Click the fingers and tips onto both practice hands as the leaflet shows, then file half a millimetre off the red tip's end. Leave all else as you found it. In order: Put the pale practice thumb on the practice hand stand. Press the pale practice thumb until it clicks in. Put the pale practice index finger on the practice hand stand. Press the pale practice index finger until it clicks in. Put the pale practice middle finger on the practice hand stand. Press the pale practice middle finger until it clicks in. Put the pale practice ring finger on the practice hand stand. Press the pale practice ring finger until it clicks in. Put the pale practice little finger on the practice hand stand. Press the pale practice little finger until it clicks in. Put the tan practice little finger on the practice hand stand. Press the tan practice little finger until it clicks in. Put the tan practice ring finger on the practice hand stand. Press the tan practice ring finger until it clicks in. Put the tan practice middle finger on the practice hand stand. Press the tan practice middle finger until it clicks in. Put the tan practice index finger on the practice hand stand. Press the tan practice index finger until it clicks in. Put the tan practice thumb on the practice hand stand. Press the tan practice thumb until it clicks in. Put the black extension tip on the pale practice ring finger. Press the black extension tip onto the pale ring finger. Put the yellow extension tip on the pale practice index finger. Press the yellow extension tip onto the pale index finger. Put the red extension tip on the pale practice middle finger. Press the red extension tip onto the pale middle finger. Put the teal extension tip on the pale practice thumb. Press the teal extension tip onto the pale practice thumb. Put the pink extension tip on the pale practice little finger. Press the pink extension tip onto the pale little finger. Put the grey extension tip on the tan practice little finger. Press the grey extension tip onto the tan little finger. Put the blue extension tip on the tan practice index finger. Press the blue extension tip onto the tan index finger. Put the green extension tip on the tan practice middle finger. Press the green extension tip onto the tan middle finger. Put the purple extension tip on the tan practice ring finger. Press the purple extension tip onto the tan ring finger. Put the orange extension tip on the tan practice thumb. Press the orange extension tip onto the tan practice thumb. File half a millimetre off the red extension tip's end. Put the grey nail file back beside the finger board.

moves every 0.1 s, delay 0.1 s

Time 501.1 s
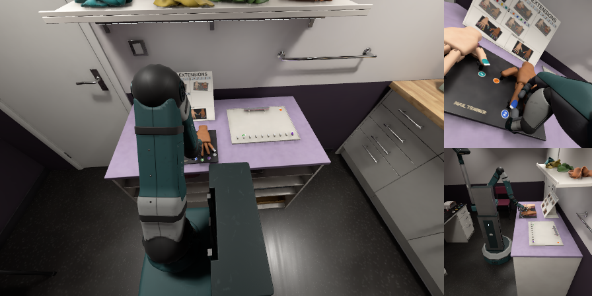C552 R461687388488599506519496598017t517524607i517568607m507543571e465553328 E406552

Rm500500502
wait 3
R500498500
R500495500
R502491498
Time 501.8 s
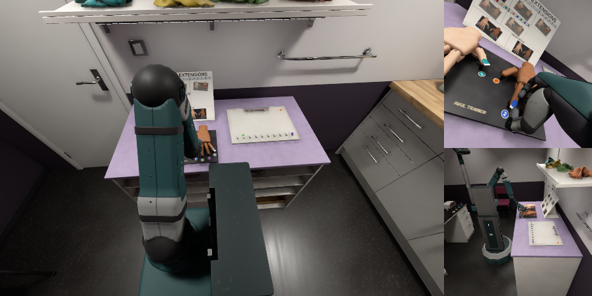C552 R461686388488599506519496598017t517525606i517569608m507543574e465552328 E406552

R503488496500501500500
R503489496
R503492496
R502496498
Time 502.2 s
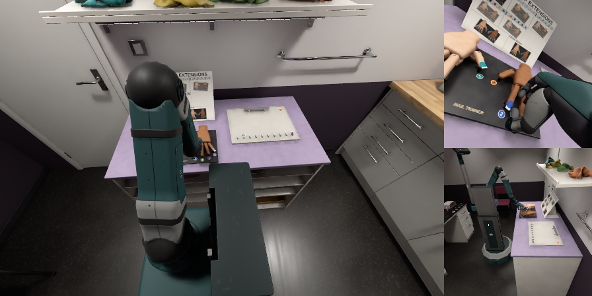C552 R462682387488599506520496598017t517525606i517569608m507543574e466549323 E406552

hold
hold
hold
hold
R498501497496497498500
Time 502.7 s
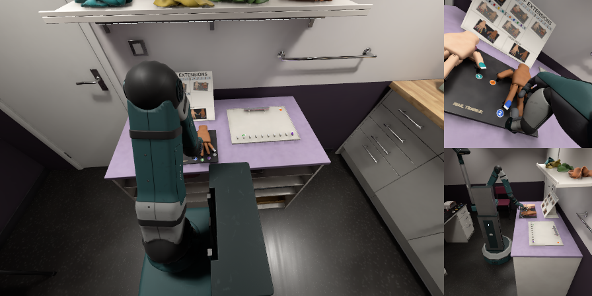C552 R463681386488599506520496598017t517525606i517569608m507543574e466549322 E406552

R496504494492492495500
R495508492489489493500
R495511492488488493500
R496513494491491495500
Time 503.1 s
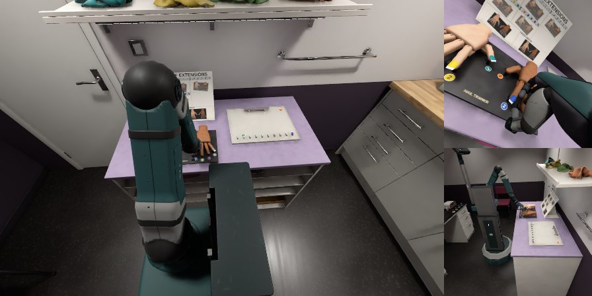C552 R462684383496600493507507599017t517525606i517569608m507543574e465549322 E406552

R498513497495495498500
R499512499498498499500
R499511499
R499512498
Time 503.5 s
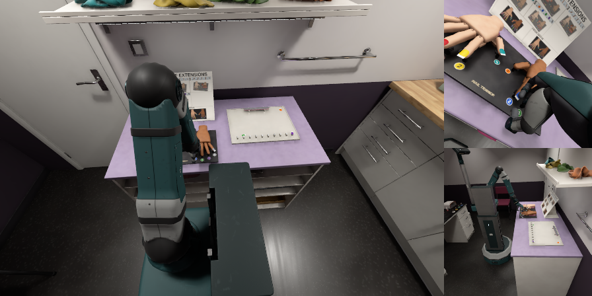C552 R461688383500599487501513599016t517525606i518567605m507543574e464551326 E406552

R499512497i499503503
Ri499504504
R499510497i499505505
R499505497i499505506
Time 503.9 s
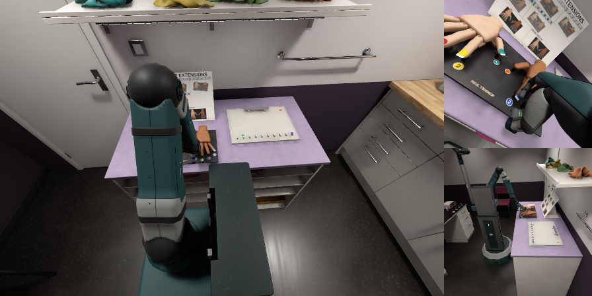C552 R461688383500599489501511599015t517525606i518566604m507543574e464551327 E406552

R499498497i499506506
R499491497i499506506
R500485499i499505504
R500480500i499500500
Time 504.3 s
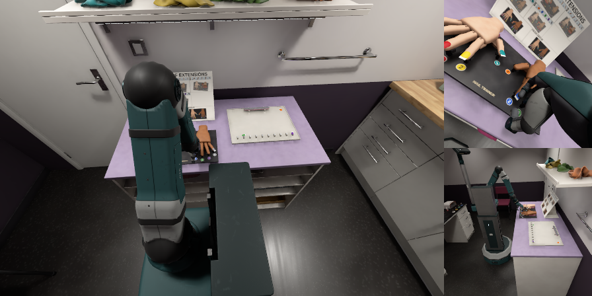C552 R461685382500599487501513599018t517525606i517572611m507543574e464550324 E406552

R500481500i500497497
R500489500
Ri501498498
hold
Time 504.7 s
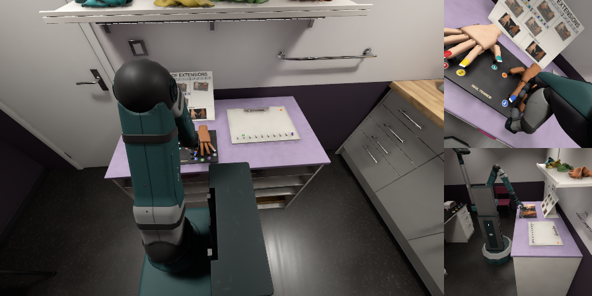C552 R461679382500599486501514599017t517524606i517570608m507543574e464546318 E406552

R500500500
R500500501t500499500i500501499
R503499511501501500500i500501500
R508499523502502500500
R515499542504503500500
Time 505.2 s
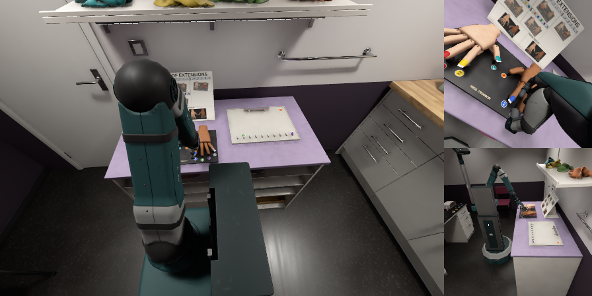C552 R462679384500599487501513599018t517524606i517570607m507543574e465546319 E406552

R520498557505504500500
R522497564507504500500
R523497563507504499500
R520497553506503499500
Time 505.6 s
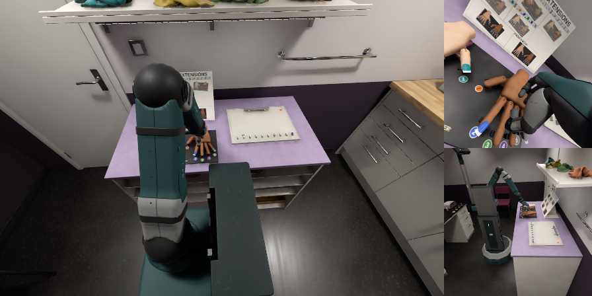C552 R469678406499600493507507600018t517524606i517570608m507543574e467553328 E406552

R515498541505502499500
R510498527
R506499516502501500500
R503499507
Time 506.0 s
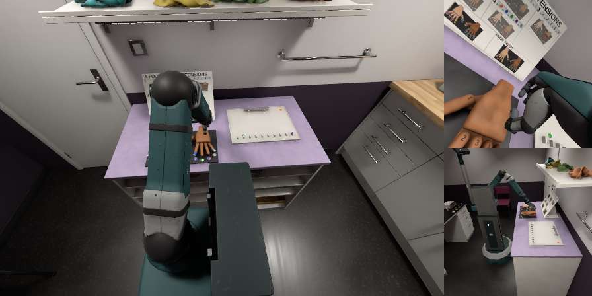C552 R475677424500600499510501600018t517524606i517570608m507543574e470560336 E406552

hold
hold
hold
hold
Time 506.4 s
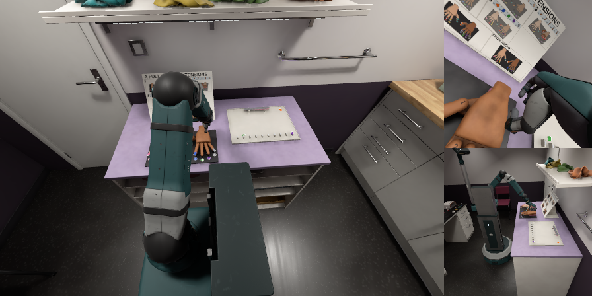C552 R476677426500600500511500599018t517524606i517570608m507543574e470561336 E406552

B493500500
R500500500 B480500501
B466500501
B455500502
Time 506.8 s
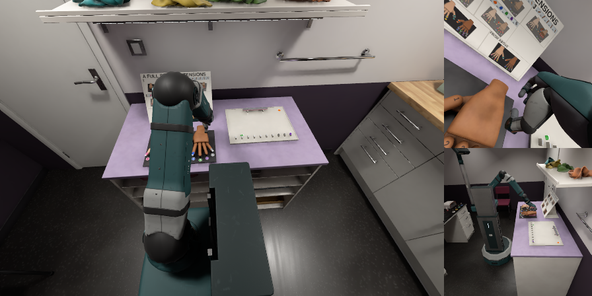C552 R477677426500600500511500599018t517524606i517570608m507543574e470561336 E406552

B446500502
B441500503
B439500503
B439500503
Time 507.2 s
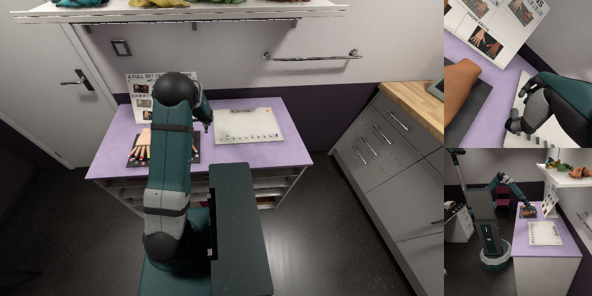C552 R476677426500600500511500599018t517524606i517570608m507543574e467561336 E406552

B444500502
B452500502
B463500501
B477500501
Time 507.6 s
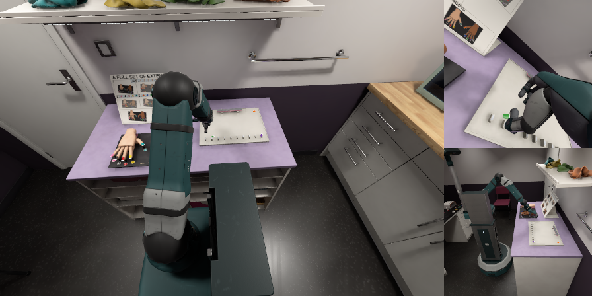C552 R476677426500600500511500599018t517524606i517570608m507543574e470561336 E406552

B490500500
hold
hold
hold
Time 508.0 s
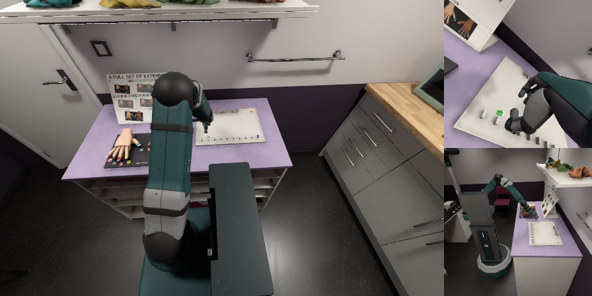C552 R476677426500600500511500599018t517524606i517570608m507543574e471561336 E406552

hold
hold
hold
R500502498496500500500t498489504i498511504
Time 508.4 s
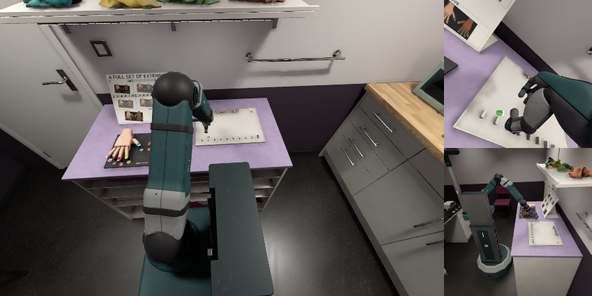C552 R476677426500600500511500599018t517524606i517570608m507543574e470561336 E406552

R501504497491500501500t498487507i498513507
R502505496484500502500
R502505496478500502500t499495504
R502504497475500502500t499498502
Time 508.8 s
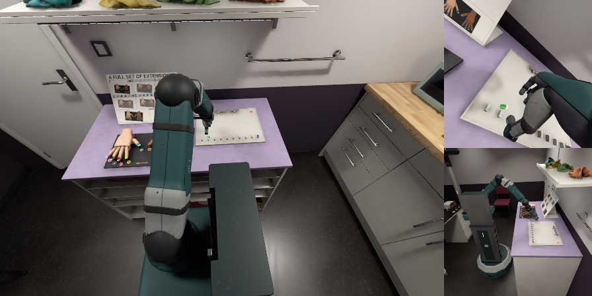C552 R476679424498598483510518598037t515512613i515583615m507543574e471563338 E406552

R503503498474500503500
R503505497476500502500
R502509496480500502500t501500500
R502510496486500502500
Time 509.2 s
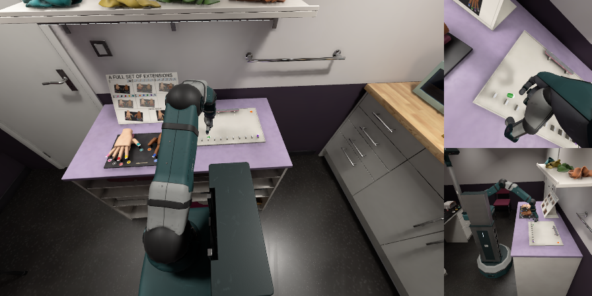C552 R477681421494584446509554584038t515510614i515583615m507543574e473577348 E406552

R501509496492500501500
hold
R500502499499500500500
hold
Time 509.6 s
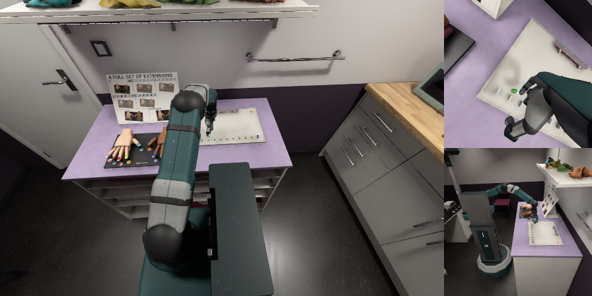C552 R478683420494580440508560580038t515510614i515583615m507543574e473581351 E406552

hold
hold
hold
hold
R500505496
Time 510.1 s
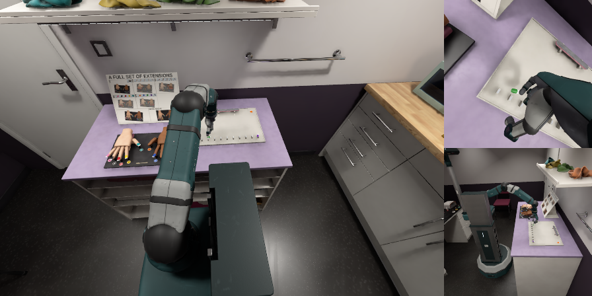C552 R478683420494580440508560579038t515510614i515583615m507543574e473582351 E406552

R500511493500501500500
R500515494
R501516497
R500511498
